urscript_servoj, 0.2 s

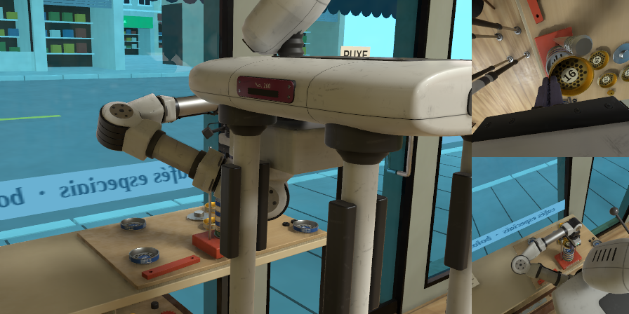R joints -51 110 63 134 57 94 3, 511 -115 227, 0 1 -100, 100 -3 0, 3. Torso joints 690. Base. Camera -591 682 583, 79 -57 -21, -58 -81 1
servoj([-0.8956, 1.9176, 1.1059, 2.3412, 1.0034, 1.6430, 0.0501])
rq_move(248)
set_torso([0.690])
set_base([0.000, 0.000, 0.0000])

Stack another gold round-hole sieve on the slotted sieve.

servoj([-0.8931, 1.8832, 1.1351, 2.3921, 1.0405, 1.6211, -0.0090])
rq_move(255)
set_base([0.000, 0.000, 0.0001])
